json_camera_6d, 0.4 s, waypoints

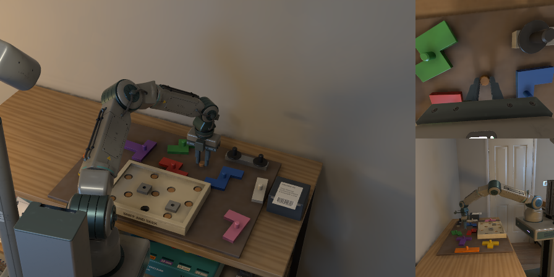R -19 81 2125, -5 80 60, 93 25 -25, 22. Base. Camera 1363, 6 -80 -59
{"arm": {"position": [-0.019, 0.081, 2.125], "rotation": [0.355, -0.544, 0.760, 0.934, 0.252, -0.255], "gripper": 0.022}, "base": [0.000, 0.000, 0.000]}

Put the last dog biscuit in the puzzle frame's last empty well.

{"arm": {"position": [-0.029, 0.065, 2.092], "rotation": [0.355, -0.545, 0.760, 0.933, 0.253, -0.255], "gripper": 0.018}, "base": [0.000, 0.000, 0.000]}
